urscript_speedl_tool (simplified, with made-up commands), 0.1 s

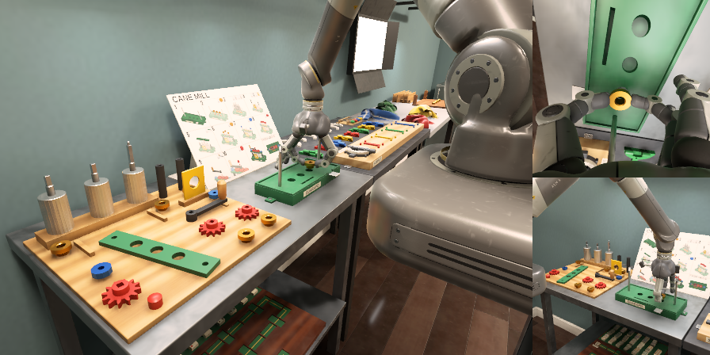R 139 336 950, 0 100 0, -90 0 44, 29, tips 0 -29 157, 30 95 177, 0 23 159, -30 95 177. Base. Camera 384, 0 37 93, 100 0 0

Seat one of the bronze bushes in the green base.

speedl(in_tool([-0.002, 0.015, 0.026, 0.00, 0.00, 0.00]), a=5)
rq_move(231)
set_thumb([0.000, 0.000, 0.000])
set_index([0.000, 0.000, 0.000])
set_middle([0.000, 0.000, 0.000])
set_ring([0.000, 0.000, 0.000])
set_base([0.000, 0.000, 0.00])
